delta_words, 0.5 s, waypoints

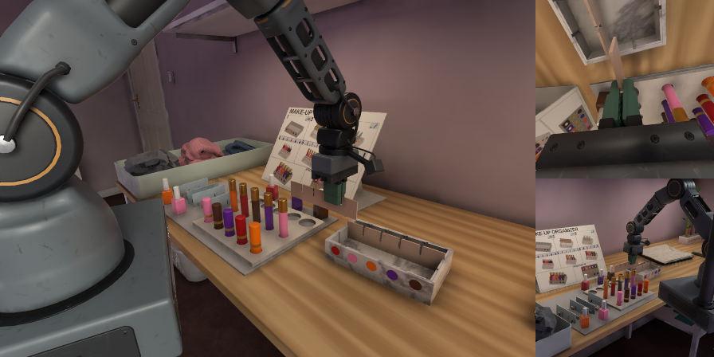R 135 246 559, 0 100 1, -76 0 -65, 2. Base. Camera 358, -2 33 94, 100 5 0

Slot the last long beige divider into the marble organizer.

R right 95 down 8 near 124 tipnear 1 ccw 5 close 2 B500500500
